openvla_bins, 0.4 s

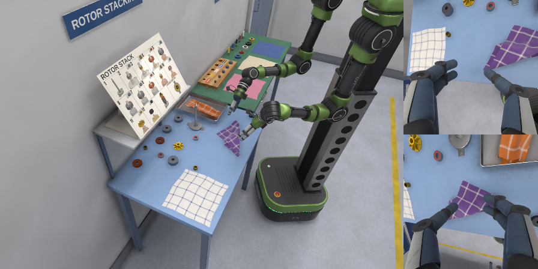R 174 -141 1579, -33 76 56, 36 -44 82, 46, tips 0 -32 146, 12 31 147, -12 31 147. L 216 1 1391, -58 59 55, 44 -34 83, 48, tips 0 33 146, 12 -32 147, -12 -32 147. Base. Camera 1153, 2 -71 -70

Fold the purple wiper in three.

117 145 131 131 152 127 95 128 128 128 128 129 128 128 128 128 126 140 150 102 168 145 95 128 128 128 128 128 128 128 128 128 128 128 128
